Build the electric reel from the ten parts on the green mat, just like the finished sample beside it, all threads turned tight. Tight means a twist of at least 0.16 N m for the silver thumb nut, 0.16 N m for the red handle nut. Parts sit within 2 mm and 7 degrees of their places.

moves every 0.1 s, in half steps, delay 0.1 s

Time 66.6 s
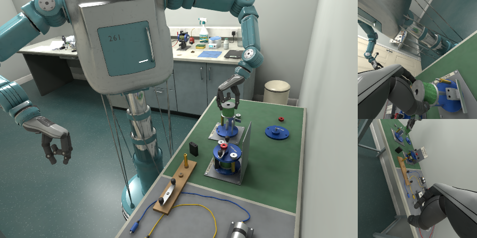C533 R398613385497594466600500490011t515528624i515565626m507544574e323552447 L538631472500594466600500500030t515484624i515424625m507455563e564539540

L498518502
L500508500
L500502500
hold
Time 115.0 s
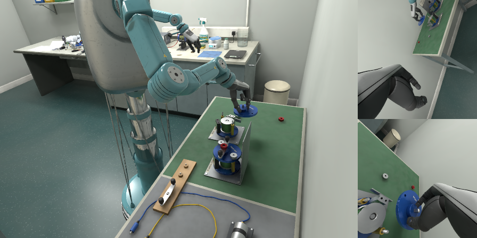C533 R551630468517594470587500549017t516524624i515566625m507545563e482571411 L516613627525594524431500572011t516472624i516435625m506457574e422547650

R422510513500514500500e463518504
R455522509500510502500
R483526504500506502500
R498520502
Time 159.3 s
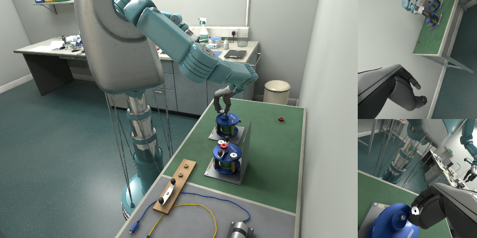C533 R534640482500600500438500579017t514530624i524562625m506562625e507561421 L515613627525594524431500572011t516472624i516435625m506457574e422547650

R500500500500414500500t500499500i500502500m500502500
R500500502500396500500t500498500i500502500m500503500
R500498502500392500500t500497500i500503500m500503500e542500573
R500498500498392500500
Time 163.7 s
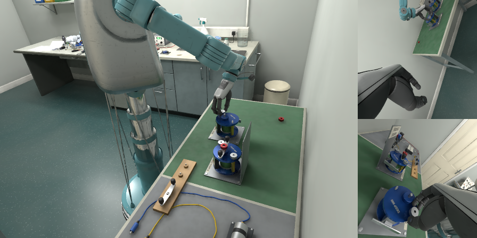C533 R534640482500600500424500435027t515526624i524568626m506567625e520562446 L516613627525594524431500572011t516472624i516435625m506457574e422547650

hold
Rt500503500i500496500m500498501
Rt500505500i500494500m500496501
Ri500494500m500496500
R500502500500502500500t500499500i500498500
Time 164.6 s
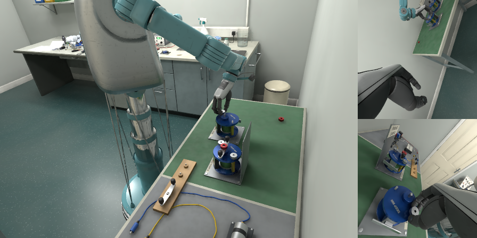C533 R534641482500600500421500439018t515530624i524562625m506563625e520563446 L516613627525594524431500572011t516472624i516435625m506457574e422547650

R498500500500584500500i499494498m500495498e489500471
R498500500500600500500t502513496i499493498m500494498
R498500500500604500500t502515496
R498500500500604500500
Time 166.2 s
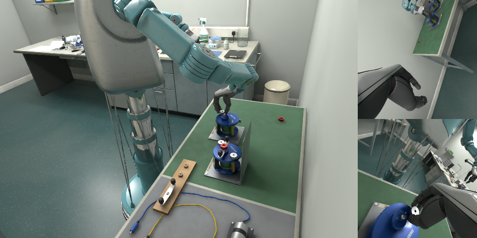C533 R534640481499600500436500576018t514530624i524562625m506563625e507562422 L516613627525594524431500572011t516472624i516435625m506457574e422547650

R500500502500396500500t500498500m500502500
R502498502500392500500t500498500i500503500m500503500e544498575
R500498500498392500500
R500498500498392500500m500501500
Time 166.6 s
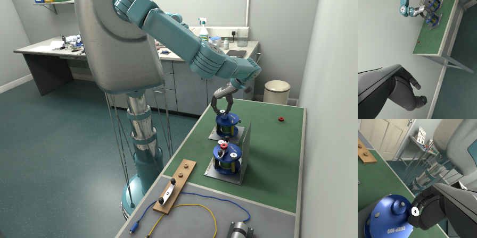C533 R534641482500600501402500518023t514527624i524564625m507566625e515563435 L516613627525594524431500572011t516472624i516435625m506457574e422547650

R500500500498392500500i500502500
R502500500500398500500m500501500
R500500500500436500500
R498500502500476500500t501499500
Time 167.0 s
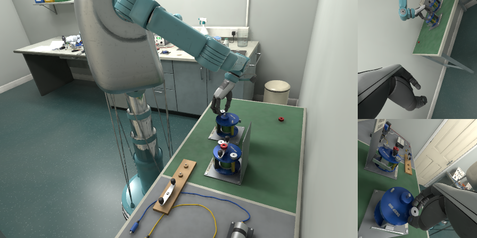C533 R534640481500600500418500443025t514527624i524567625m507567625e520563445 L516613627525594524431500572011t516472624i516435625m506457574e422547650

R500500500
hold
Rt500503500i499497500m500497500
Rt500505500i499495500m500495500
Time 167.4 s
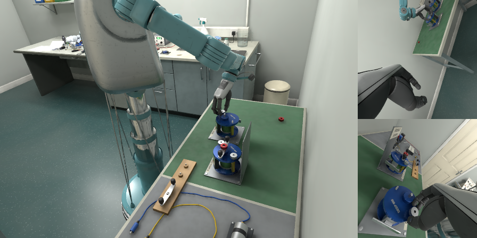C533 R534640482500600500424500435026t515526624i524567625m507568625e520562446 L516613627525594524431500572011t516472624i516435625m506457574e422547650

R500500500500502500500i500495500
R500502500500504500500t500499500i500496500m500495500
R500502500500506500500t500504499i500499500m500499500
R500502500500510500500t501511497i499497498m499497498
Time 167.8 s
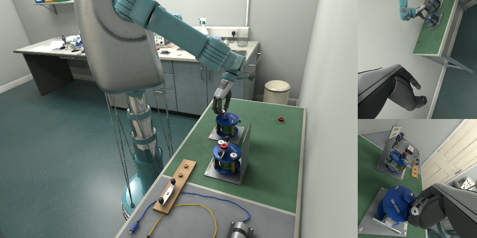C533 R534640482500600500423500436019t515528625i524562626m507562625e520562446 L516613627525594524431500572011t516472624i516435625m506457574e422547650

R500502500500522500500t502517495i499494498m499495497
R500502500500554500500i499494498
R498500498500586500500t502516496i499493498m500494498e491502471
R498500498500600500500i499492498
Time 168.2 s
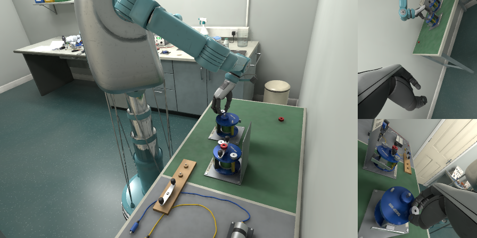C533 R534641482500600500408500461016t515531624i524562625m506562624e519563445 L516613627525594524431500572011t516472624i516435625m506457574e422547650

R498500498500604500500
R498500500500604500500t502515495
R498502500500604500500
R498502500500604500500e458490427
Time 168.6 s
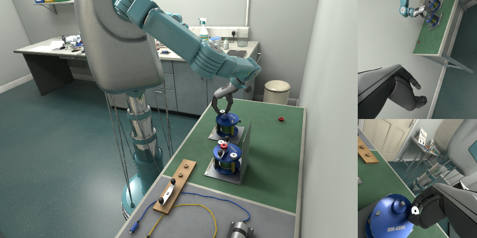C533 R534641482500600499406500534015t515531624i524561625m506562625e514564434 L516613627525594524431500572011t516472624i516435625m506457574e422547650

R498500500500598500500
R498500500502562500500
R498500500502524500500
hold
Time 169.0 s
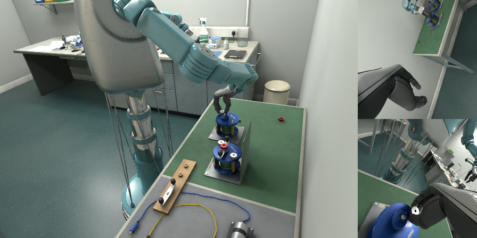C533 R534641481500600500439500579015t514531624i524561625m506562625e507562421 L515613627525594524431500572011t516472624i516435625m506457574e422547650

hold
hold
hold
R500500500500496500500t502508498i499496499m500496499
R500500500500486500500t500501500i500500501m500499500
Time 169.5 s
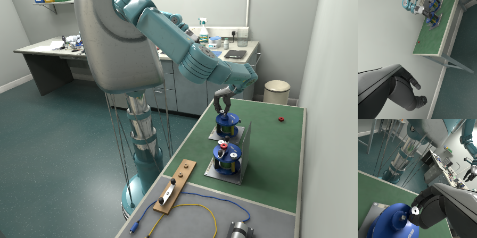C533 R534641481500600500439500579016t514531624i524561625m506562625e506562421 L516613627525594524431500572011t516472624i516435625m506457574e422547650

R498500500500450500500t500499500i500501500m500501500
R498500500500414500500t500499500i500501500m500502500
R500500502500396500500t500498499i500502499m500502499
R502498502500392500500t499498500i500504500m500503500
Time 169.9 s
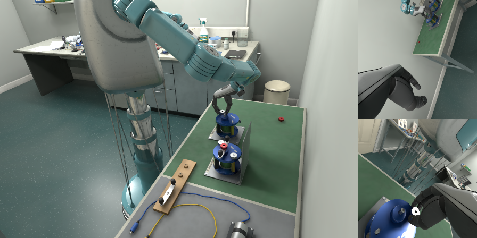C533 R534641481500600500411500546020t515529624i524563626m506564625e511563428 L516613627525594524431500572011t516472624i516435625m506457574e422547650

R502498502500390500500t499498500e539496567
R500498500498390500500t499498500
R502498500498392500500t500499500
R502500502500400500500i500502500
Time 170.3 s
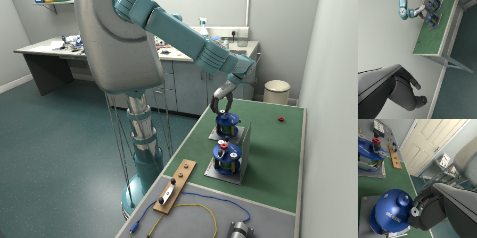C533 R534640481500600500405500468025t514526624i524566625m506567625e518563441 L516613627525594524431500572011t516472624i516435625m506457574e422547650

R500500502500436500500t501500500m500501500
hold
hold
hold
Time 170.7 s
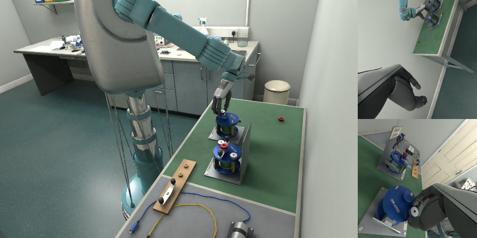C533 R534640482500600500424500435027t515526624i524568625m506568625e520563446 L516613627525594524431500572011t516472624i516435625m506457574e422547650

Rt500505500i500495500m500495500
hold
R500502498500502500500i500494500m500495500
R500502498500506500500t500501500i499499500m500500499
R500502498500512500500t501506498i499498499m500499499
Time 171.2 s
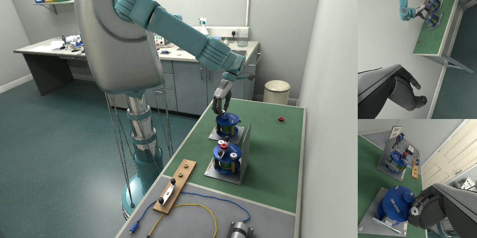C533 R534640482500600500424500435019t515529624i524563626m506563625e520563446 L516613627525594524431500572011t516472624i516435625m506457574e422547650

R500502500500522500500t502513496i499495498m500496498
R500500500500552500500t502516495i499493498m500494498
R498500498500586500500i499494498
R498500498500602500500t502515496i499492498m499493498e483500458
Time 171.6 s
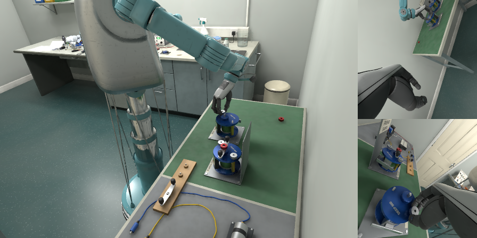C533 R534641482500600500412500452016t514531624i524562625m506562624e519563445 L516613627525594524431500572011t516472624i516435625m506457574e422547650

R498500498500604500500t503515496i499493498
R498500500500604500500
R498500500500604500500
R498500500500606500500
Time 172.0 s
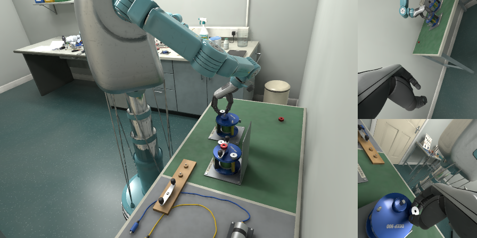C533 R534641482500600500403500525015t514531624i524561625m506561625e514564434 L516613627525594524431500572011t516472624i516435625m506457574e422547650

R498500500500598500500e458486427
R500500500502562500500
R500500500502524500500
hold
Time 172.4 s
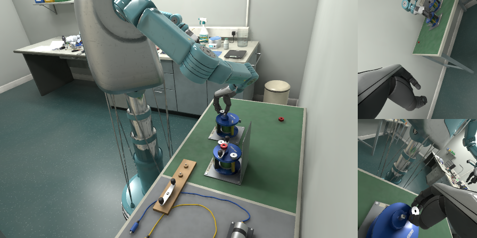C533 R534641481500600500437500578015t514531624i524561625m506561625e507562421 L515613627525594524431500572011t516472624i516435625m506457574e422547650

hold
R498500500500496500500t502511497i499495498m500495498
R498500500500486500500t501504499i500498499m500498499
R498500500500450500500t500499500i500501500m500501500
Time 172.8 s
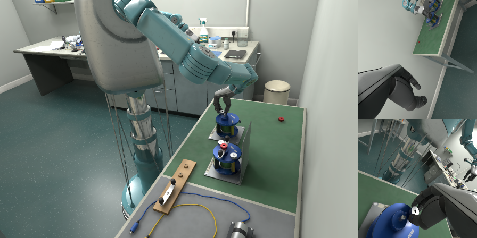C533 R534641481500600500438500579015t514531624i524561625m506561625e507562421 L516613627525594524431500572011t516472624i516435625m506457574e422547650

R498500500500414500500t500499500i500501500
R500500500500396500500t500498500i500502500m500502500
R502498502500392500500t499498500i500503500m500502500
R502498502498392500500t499498500i500504500m500503500
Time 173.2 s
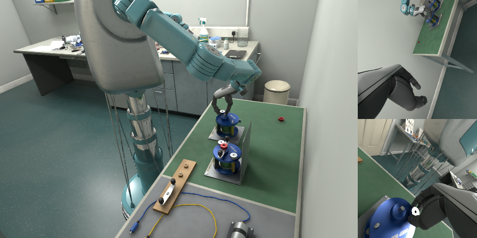C533 R534641481500600500407500537020t515528624i524563625m505563625e513564432 L516613627525594524431500572011t516472624i516435625m506457574e422547650

R500498502498392500500e531492560
R500500500500390500500t500499500m500502500
R502500500500398500500i500501500
R500500500500436500500t501499500m501501500
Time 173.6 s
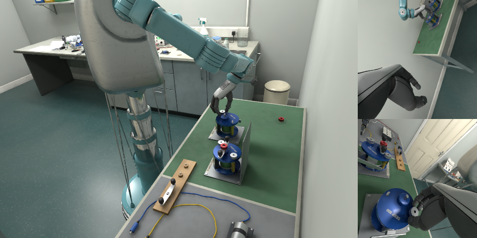C533 R534640481500600500409500459025t514527624i524566625m505566625e519563444 L516613627525594524431500572011t516472624i516435625m506457574e422547650

Ri500501500m501501500
hold
R500500500
Rt500502500i500498500m500498500
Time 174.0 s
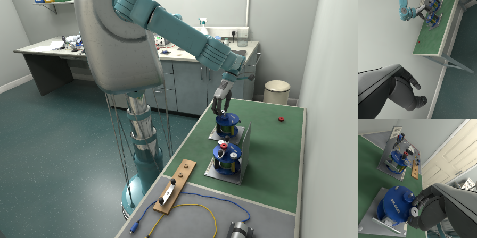C533 R534640481500600500424500435027t515526624i524567625m506567625e520563446 L516613627525594524431500572011t516472624i516435625m506457574e422547650

Rt500505500i500496500m500496500
Rm500496500
R500500500500502500500t500501500i500496500m500496500
R500502500500506500500t500499500i500496500m500496500
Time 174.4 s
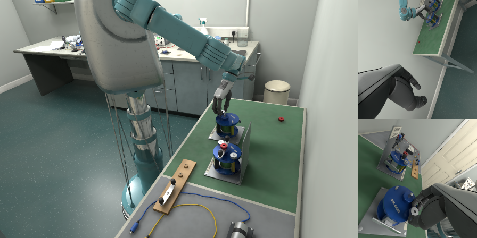C533 R534640482500600500424500435020t515529624i524564625m506564625e520563446 L516613627525594524431500572011t516472624i516435625m506457574e422547650

R500502500500512500500t501504499i499500500m500499500
R500502500500522500500t501511497i499498499m500498498
R500500500500552500500t502517495i499495498m500495497
R500500498500584500500t502516495i499494498m499494497
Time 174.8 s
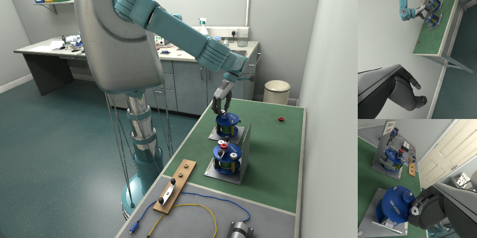C533 R534641482500600500416500446017t515530624i524562625m506562624e520563446 L516613627525594524431500572011t516472624i516435625m506457574e422547650

R498500498500602500500i499494498m499493498
R498500498500604500500t502515496e478498447
R498500500500604500500m500494498
R498500500500604500500
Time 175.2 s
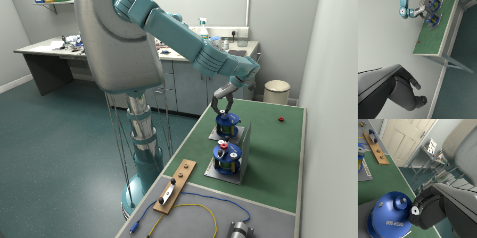C533 R534641482500600500401500515015t514531624i524562624m506561625e516564438 L516613627525594524431500572011t516472624i516435625m506457574e422547650

R498500500500606500500
R498500500500598500500
R498500500500562500500
R498500500502524500500
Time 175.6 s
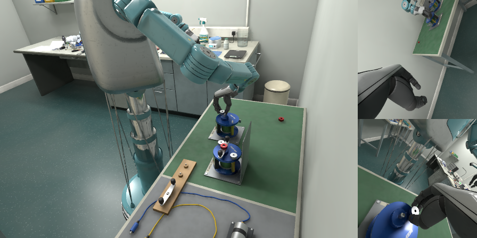C533 R534641481500600499435500576015t514531624i524562624m506562625e507563423 L516613627525594524431500572011t516472624i516435625m506457574e422547650

hold
hold
hold
hold
R500500500500496500500t502507498i499497499m500497499
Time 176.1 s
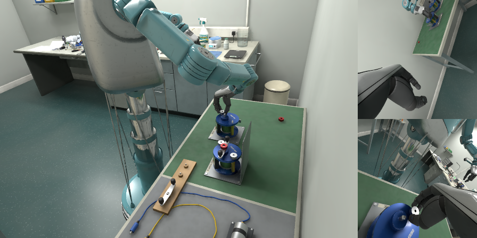C533 R534641481500600500439500579015t514531624i524562624m506562625e506563421 L516613627525594524431500572011t516472624i516435625m506457574e422547650

R500498500500486500500t501500500i500500501m500499500
R498498500500450500500t500499500i500501500m500501500
R498500500500414500500t500499500i500501500m500502500e543504561
R500500500498396500500t500499500i500502500m500502500
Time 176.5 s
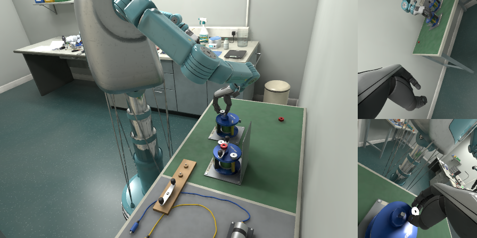C533 R534641481500600500421500562019t514529624i524563625m506563625e508563424 L515613627525594524431500572011t516472624i516435625m506457574e422547650

R502498502498392500500t499498500i500503500m500503500
R500498502500392500500i500501500
R500498502500392500500
R502500500498390500500
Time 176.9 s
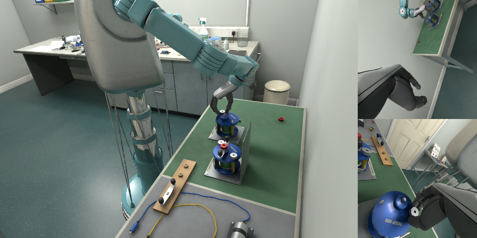C533 R534641481500600500401500488024t514527624i524565625m506566625e516564439 L516613627525594524431500572011t516472624i516435625m506457574e422547650

R502500500498398500500
R500500500500436500500t501500500i500501500m500501500
Ri500502500
Rt501499500
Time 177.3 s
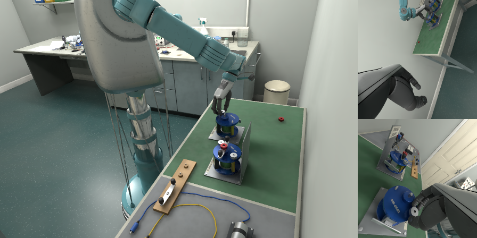C533 R534640482500600500424500435024t514527624i524565625m506567625e519563446 L516613627525594524431500572011t516472624i516435625m506457574e422547650

R500500500i500502500
Rt501503500i500499500m500498500
Rt501505500i500497500m500496500
Rm500496500
R500502500500502500500t500499500i500497500m500495500e504496500
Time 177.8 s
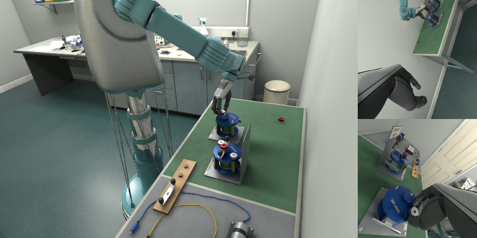C533 R534640482500600500424500435022t515528624i524565625m506565625e519563446 L516613627525594524431500572011t516472624i516435625m506457574e422547650

R500502500500506500500i500497500
R500502500500512500500t500503499i500501500m500500499
R500500500500522500500t501510498i499499500m500498499
R500500500500552500500t501511497i499498499m500497498
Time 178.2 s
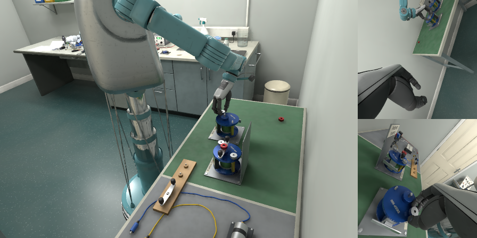C533 R534641482500600500421500439019t515528624i524563625m506562625e520563446 L516613627525594524431500572011t516472624i516435625m506457574e422547650

R500500498500584500500t501507498i500498499m500497499
R498500498500602500500t501508498i500497499m500497499
R498500498500606500500t502509498m500496499
R498500498500606500500t502511497i499496499m500495498e471498436
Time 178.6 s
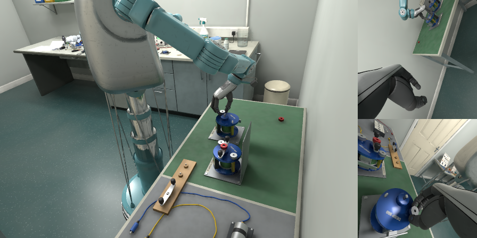C533 R534641482500600500401500487017t514530624i524563625m506562625e517564441 L516613627525594524431500572011t516472624i516435625m506457574e422547650

R498500498500604500500t503513497i499495499
R498500498500604500500t503515496m500494498
R498500498500598500500i499494498
R498500498502564502500m500494497
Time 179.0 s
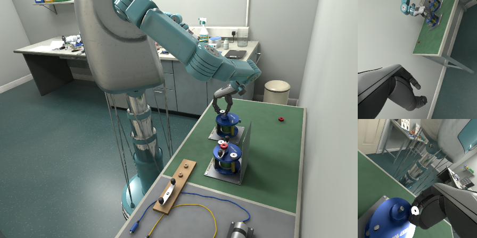C533 R534641482500600499419501559016t514531624i523562625m506561624e510564427 L516613627525594524431500572011t516472624i516435625m506457574e422547650

hold
R498500500500504500500
hold
hold
